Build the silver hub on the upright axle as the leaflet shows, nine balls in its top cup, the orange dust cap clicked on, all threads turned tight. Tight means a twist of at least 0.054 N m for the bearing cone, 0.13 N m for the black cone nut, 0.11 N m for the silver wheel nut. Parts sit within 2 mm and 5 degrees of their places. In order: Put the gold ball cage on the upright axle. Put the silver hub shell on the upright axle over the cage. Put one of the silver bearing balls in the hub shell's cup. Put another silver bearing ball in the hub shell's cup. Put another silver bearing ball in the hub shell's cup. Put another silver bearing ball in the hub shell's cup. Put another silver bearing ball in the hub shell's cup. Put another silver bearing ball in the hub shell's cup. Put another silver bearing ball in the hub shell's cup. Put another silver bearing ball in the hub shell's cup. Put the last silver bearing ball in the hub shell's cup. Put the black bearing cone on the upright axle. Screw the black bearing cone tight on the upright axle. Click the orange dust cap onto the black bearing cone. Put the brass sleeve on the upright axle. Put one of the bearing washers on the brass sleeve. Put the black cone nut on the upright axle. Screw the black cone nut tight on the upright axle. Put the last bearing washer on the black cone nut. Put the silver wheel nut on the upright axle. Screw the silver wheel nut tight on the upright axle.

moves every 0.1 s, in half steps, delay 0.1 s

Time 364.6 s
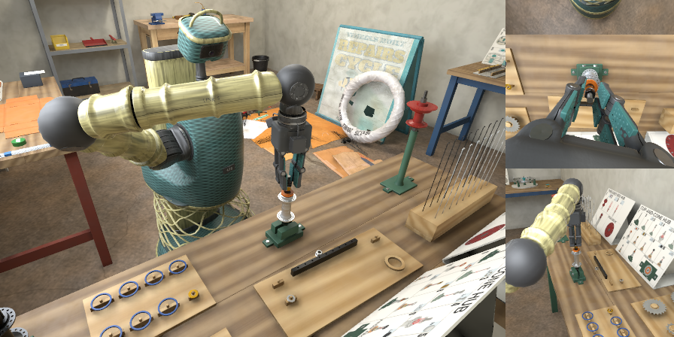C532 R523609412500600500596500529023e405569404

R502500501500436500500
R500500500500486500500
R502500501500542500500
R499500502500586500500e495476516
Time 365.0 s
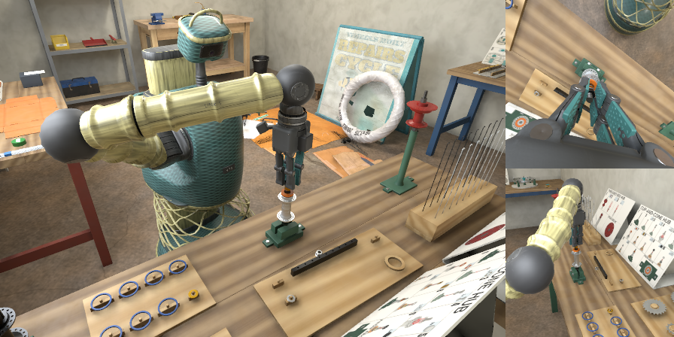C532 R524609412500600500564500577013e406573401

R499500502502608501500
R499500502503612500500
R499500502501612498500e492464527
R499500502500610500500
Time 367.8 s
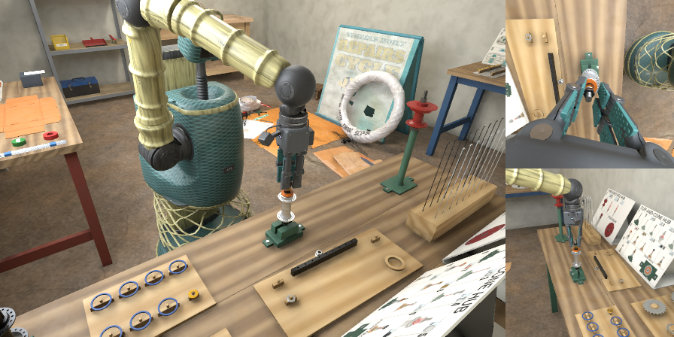C532 R523610413500600499478500598023e428516478

hold
R499500502500454500500e469508458
R499500502500408500500
R497500498500390500500e437528408
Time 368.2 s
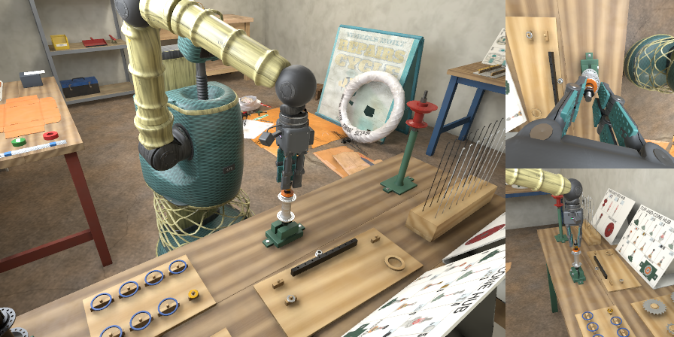C532 R524609413499600499466500594023e426516475

R500498500499388502500
R500498500499390502500e449540409
R500500500500390500500
R498502499500390500500e459548412
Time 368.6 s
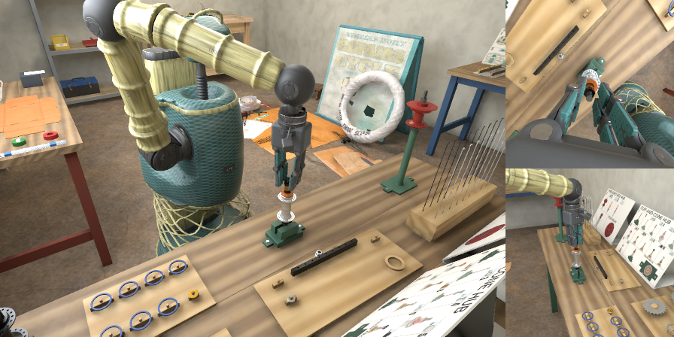C532 R523609413500600499408500539023e414523456

R499500502499390502500
R500498500499388502500e473552424
R500500500500388503500
R500502500502390501500e481554430
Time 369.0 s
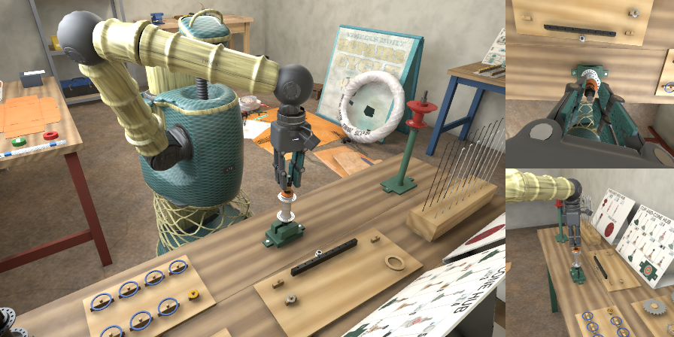C532 R523609413500600499409500458023e406533439

R502500501500390500500
R500500500499390502500e488552440
R500500500499388502500
R501500498500390500500e495550448
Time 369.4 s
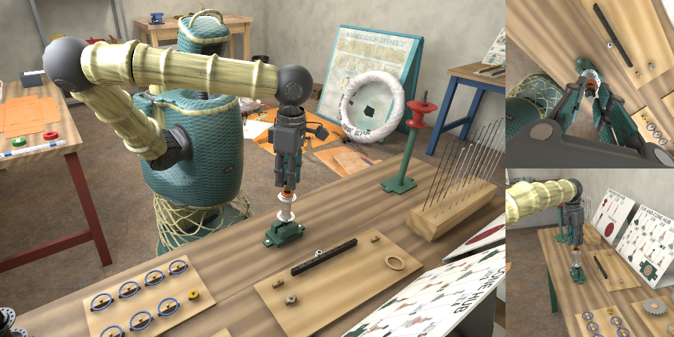C532 R523609413500600500470500405023e403544425

R502500501500388500500
R502500501499390502500e502546456
R500500500499388502500
R500500500499388502500e504546462
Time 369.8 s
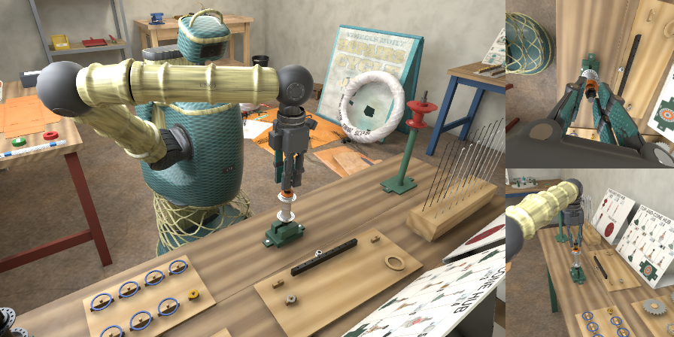C532 R523609412500600500549500413023e402555415

R502500501499390502500
R502502501499390502500
R502500501500388500500e507540468
R500500500500388500500
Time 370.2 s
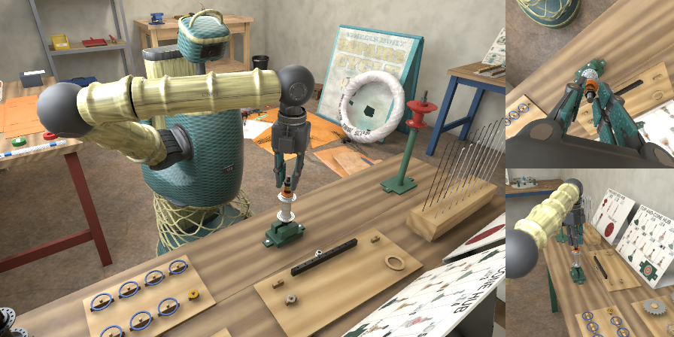C532 R523609412500600500598500478023e403563408

R501502498499390502500e509540472
R502500501499388502500
R502500501499396502484
R502500501500438500500
